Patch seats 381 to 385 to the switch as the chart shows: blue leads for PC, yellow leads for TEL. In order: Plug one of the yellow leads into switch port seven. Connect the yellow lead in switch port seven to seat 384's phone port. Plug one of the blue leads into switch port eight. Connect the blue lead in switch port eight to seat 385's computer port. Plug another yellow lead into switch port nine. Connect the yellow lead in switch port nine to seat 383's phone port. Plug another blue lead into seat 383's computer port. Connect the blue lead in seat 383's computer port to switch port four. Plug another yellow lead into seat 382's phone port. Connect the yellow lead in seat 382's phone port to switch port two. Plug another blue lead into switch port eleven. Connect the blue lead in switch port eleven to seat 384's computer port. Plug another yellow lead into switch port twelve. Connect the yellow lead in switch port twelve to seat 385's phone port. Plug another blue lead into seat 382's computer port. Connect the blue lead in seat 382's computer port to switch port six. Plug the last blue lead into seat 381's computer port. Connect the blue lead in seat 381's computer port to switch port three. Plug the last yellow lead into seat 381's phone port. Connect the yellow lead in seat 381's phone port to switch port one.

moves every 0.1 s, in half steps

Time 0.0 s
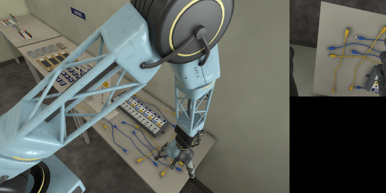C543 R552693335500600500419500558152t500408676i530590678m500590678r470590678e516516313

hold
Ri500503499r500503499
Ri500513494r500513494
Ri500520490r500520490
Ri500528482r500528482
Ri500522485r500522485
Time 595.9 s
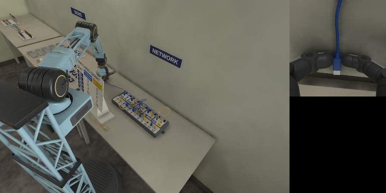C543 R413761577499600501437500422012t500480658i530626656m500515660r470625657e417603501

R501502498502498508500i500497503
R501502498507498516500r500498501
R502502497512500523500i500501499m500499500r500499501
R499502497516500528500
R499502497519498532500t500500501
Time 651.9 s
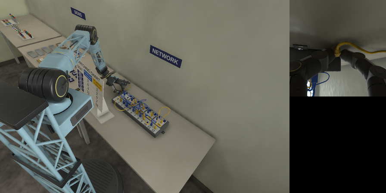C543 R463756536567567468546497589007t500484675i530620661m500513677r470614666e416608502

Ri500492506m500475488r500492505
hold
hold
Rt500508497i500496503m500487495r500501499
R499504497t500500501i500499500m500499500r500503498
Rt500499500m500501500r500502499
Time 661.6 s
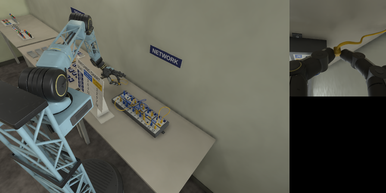C543 R451738551566573483538487591007t500483676i530607671m500514678r470600675e412591501

R422436582524480510500
R419432575526478511500t500508497i500498501m500487495
R416426572528478512500i500497502e461418480
R417422567529478514500t500507497i500496502m500489495e457414475
R422412559533476519500t500508497i500497501m500487495
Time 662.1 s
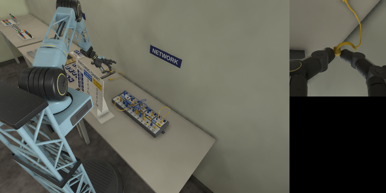C543 R429720571558580515522467592008t500483676i530601674m500514678r470599675e401571496

R432406546535476523500i500499500
R450410517533478526500t500510496i500498501m500485493r500500499
R468422495528480531500t500512495i500496502m500482492
R481436482521482528500t500513494m500480490r500499500e484410449
R488446477514486524500t500515493i500498501m500477489r500496502e497430457
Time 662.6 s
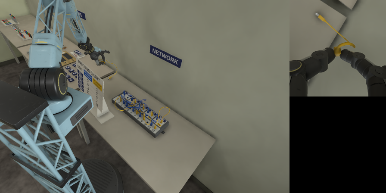C543 R418699574533583545516449584007t500484675i530597676m500514677r470599675e395544484

R493454477507488523500t500513495i500498500m500480491r500495502e539440465
R499456478504488521500t500514494m500477489e579444467
R501454478502486520500t500516493i500498500m500475488e594450467
R501450475502484520500
R502444473501484519500r500501500
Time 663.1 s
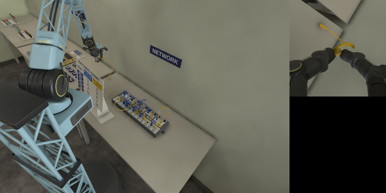C543 R416686568511586550515448584007t500484675i530594676m500514677r470594677e412530474

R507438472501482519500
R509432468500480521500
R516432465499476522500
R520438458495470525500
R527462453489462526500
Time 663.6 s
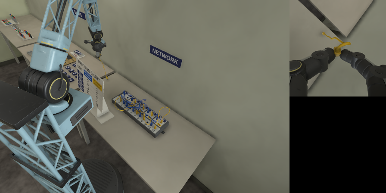C543 R418670558484587548505453588007t500484675i530594676m500514677r470595676e435517458

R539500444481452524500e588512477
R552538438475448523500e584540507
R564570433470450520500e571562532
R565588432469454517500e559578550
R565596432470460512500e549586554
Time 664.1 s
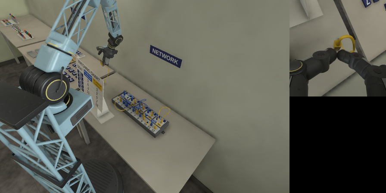C543 R431684539455589513472473592000t500488674i530594676m500506674r470595676e453527461

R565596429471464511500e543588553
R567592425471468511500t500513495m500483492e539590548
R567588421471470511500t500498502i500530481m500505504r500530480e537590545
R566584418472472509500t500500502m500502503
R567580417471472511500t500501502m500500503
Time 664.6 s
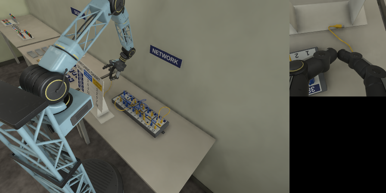C543 R447706517449582477449492585000t500487676i530619661m500509678r470620661e463550472

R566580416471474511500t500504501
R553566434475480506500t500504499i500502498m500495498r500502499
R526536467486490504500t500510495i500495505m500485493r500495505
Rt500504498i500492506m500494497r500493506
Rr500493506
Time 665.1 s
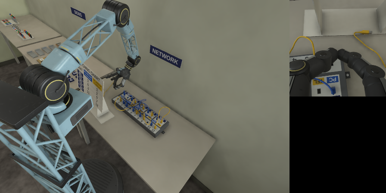C543 R456717506448575459439501579000t500489676i530618662m500508678r470619662e469566477

R501500498500500500500i500494504r500495504
Rt500498501i500503498m500501501
Rt500480507i500509493m500523507r500501499
Rt500454509i500508493m500541508r500505495
R499500502t500435504i500505496m500565503r500508493
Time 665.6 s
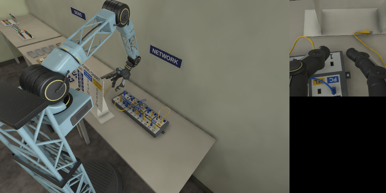C543 R456717505448575459439501579049t500464684i530617664m500535686r470619662e469566477

Rt500436495i500505496m500564494r500507494
Rt500459493m500544492
Rt500475492i500505496m500522493
Rt500486495i500505496
Rt500493497
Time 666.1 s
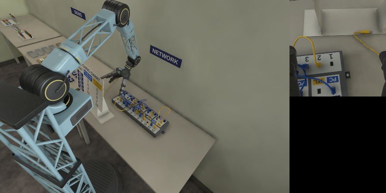C543 R456717505448575459439501579152t500408677i530623659m500590678r470624657e469566477

R493490508502500497500t500501498m500497499
R485474521502500492500t500507499m500493500
R474462545505498484500t500509499m500490500
R467464569509496477500t500509499m500490500
R469482589513490478500t500509499m500490499
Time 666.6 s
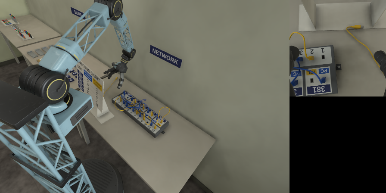C543 R451710517459583462438505578136t500419676i530623659m500578679r470624657e460558479

R477508595516484481500t500508500m500490500
R484528595516480484500t500507500m500490500
R487538594518478485500t500507500m500489500
R485542593519478488500t500507500m500489500
R483544592519478488500t500507500m500489500
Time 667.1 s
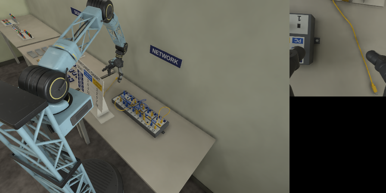C543 R447718542476592469425503566110t500429676i530623659m500562678r470624657e446566488

R485546593519478488500t500507499m500489500
R483546592519476488500t500508499m500488500
R483550589520478489500t500509499m500488498e456556528
R485552589522478490500t500509500m500488493e458556524
R489554586522480490500t500509500m500489488
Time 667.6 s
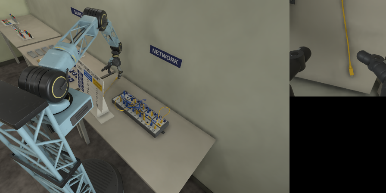C543 R443731566491598481414501550080t500440676i530623659m500543674r470624657e436582496

R495556585522480490500t500509500m500489484
R499562581524482491500t500509500m500490488
R503566578524482491500t500510497m500490494
R504564565521486492500t500511492m500490498
R503556546517490494500t500512487m500495500
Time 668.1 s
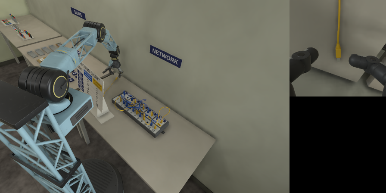C543 R443747586500600498407501537049t500455671i530623659m500527660r470624657e430601500

R504538525511494497500t500511485m500495500
R502518508t500510489
Rt500509494
R501500498t500507498
Rt500506500
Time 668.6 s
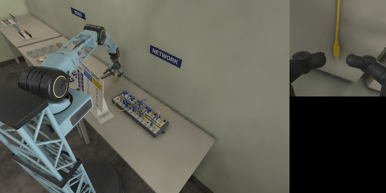C543 R443750588501600501406500535032t500469657i530623659m500524660r470624657e430606500

Rt500505501
hold
Rt500502500
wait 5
R499498502
hold
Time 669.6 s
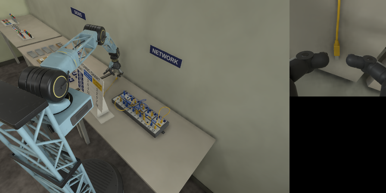C543 R443750588501600501406500535027t500474658i530623659m500524660r470624657e430606500

hold
hold
R500518496500496500500
R501534494500494500500
R502548497500492500500
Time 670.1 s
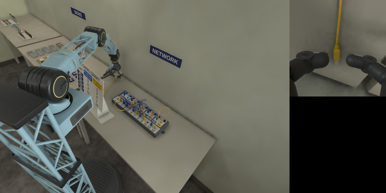C543 R443755588501600501405500533027t500474658i530623659m500524660r470624657e430609500

R503546499503492499500
R501538498
R500522500
R500508500500500500500
hold
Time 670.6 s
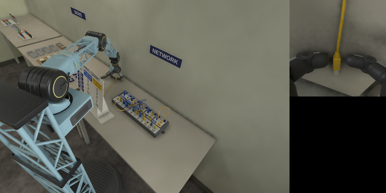C543 R444761588501600502404500530027t500474658i530623659m500524660r470624657e430616500

R501504498
hold
Rt500501500m500499500
R501502498t500504500m500496500
R501500498
Rt500504500m500496500
Rt500503500m500496500
Rt500503500m500496500
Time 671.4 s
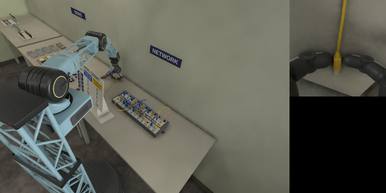C543 R444761588501600502405500530018t500478658i530623659m500519660r470624657e430616499

Rt500503500m500496500
Rt500504500m500496500
Rt500504500m500496500
Rt500504500m500496500
Rt500499500m500499500
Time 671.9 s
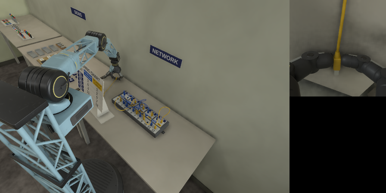C543 R444761588501600502405500530010t500482658i530623659m500514660r470624657e430616500

R500498500t500501499i500499500m500497498r500496503
R500492500t500503498i500496503m500493496r500493506
R498478499499502502500t500506496i500493506m500490494r500492506
R498448499i500493505r500492506
R497420501500504504500t500507497i500495504m500490495r500492506
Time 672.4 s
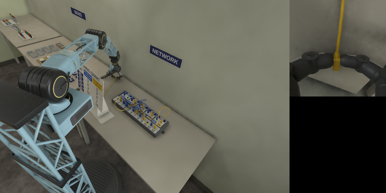C543 R443756588500600501405500531008t500482657i530614666m500513659r470616664e431611500

R495400497502502508500i500495503r500492505
R494392494504502509500i500494504r500492505
R493386496504500509500r500492505
R493384496506500510500i500494503r500492505
R493386496506500510500r500492505e523400472
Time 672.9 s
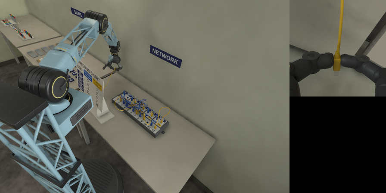C543 R442728587493600506406491532007t500483657i530606671m500513659r470605671e437583496

R494386494506498510500i500496502r500491504e520406470
R490386494505498512500i500494503m500489495r500493503
R486388492505498512500
R483390490506496510500
R476390486507494511500i500496502r500499501
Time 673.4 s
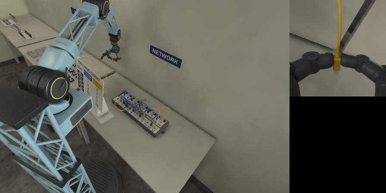C543 R438699585484598512406481529007t500483657i530598675m500513659r470596675e442559486

R469392482506492513500
R462396478506490513500
R454404475506488510500
R444408469506486510500
R434416466505484512500e503438455
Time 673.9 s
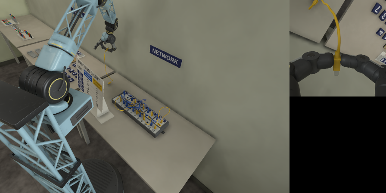C543 R427672579474595517406471519007t500483657i530596676m500513659r470595676e446539473

R430424461505482512500e502444457
R422434459505480512500e503454460
R416442458504476514500e506466466
R411456458503470515500
R409476458500464516500
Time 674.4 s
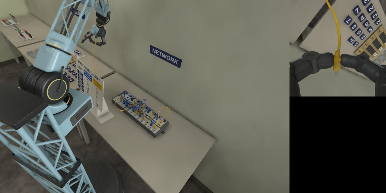C543 R406655568461591514408460498007t500483657i530596676m500513659r470595676e446527464

R416514469496458514500
R434548487494458515500
R478576515496472511500
R525584540500492504500
R555580553503508499500
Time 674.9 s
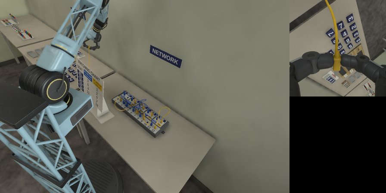C543 R395667568451587500416452475007t500483657i530596676m500513659r470595676e451542474

R564572556503516495500
R569566556503520495500
R572564556506522494500
R578564553507526492500
R581564547507530492500
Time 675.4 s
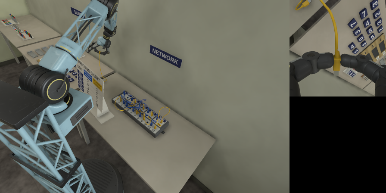C543 R413685582455589511411456489007t500483657i530596676m500513659r470595676e455557481

R582564538508538493500
R585566529511544493500
R588566516515552495500e518504492
R587568502516558493500e517498491
R586564488518564492500e513490489
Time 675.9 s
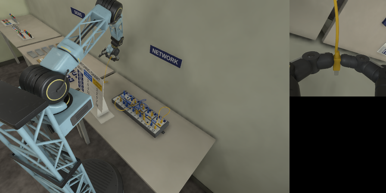C543 R435703589469589534411460522007t500483657i530596676m500513659r470595676e460563481

R581558476519566491500
R576554461519568491500
R568550454518570490500
R564548449518570489500
R559546446516570488500
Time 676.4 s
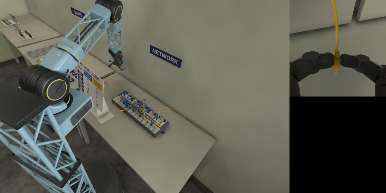C543 R455717581504582557435459564007t500483657i530596676m500513659r470595676e459562481

R552548442514572492500
R546548441515572495500e468532527
R539548437515570497500
R532546433515570502500
R522544430520570505500
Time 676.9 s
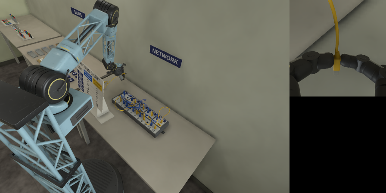C543 R467729565540575553483449585007t500483657i530596676m500513659r470595676e454571487

R512544428524568507500
R506546427525566508500e514566513
R501548427527564509500e521568508
R496554431530562513500
R496556440532558516500
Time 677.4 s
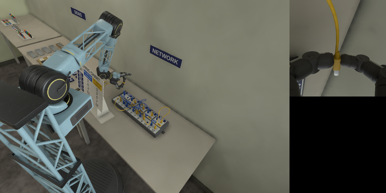C543 R468742546561569539535432565007t500483657i530596676m500513659r470595676e459587489

R496544459525540517500
R498526480515522514500
R497510494
R498504499
hold
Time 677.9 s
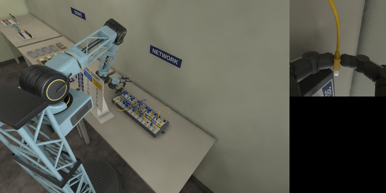C543 R467749541562570536553429547007t500483657i530596676m500513659r470595676e463595488

R503500499500500500500
hold
R500498500
Rt500505498i500499500m500489493
hold
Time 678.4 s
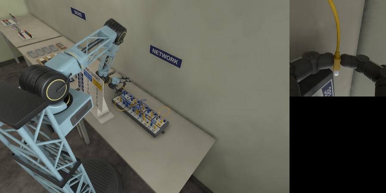C543 R468749541562570536553429547007t500482657i530595676m500513659r470595676e463595488

hold
hold
hold
hold
hold
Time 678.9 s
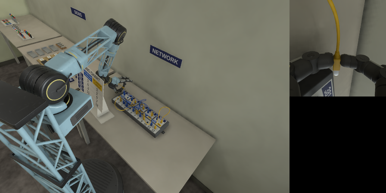C543 R468749541562570536553429547007t500482657i530595676m500513659r470595676e463595488

hold
hold
hold
hold
hold
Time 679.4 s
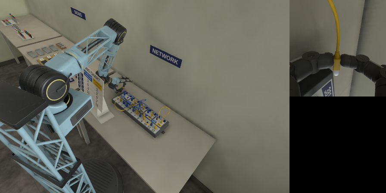C543 R468749541562570536553429547007t500482657i530595676m500513659r470595676e463595488

hold
hold
hold
hold
hold
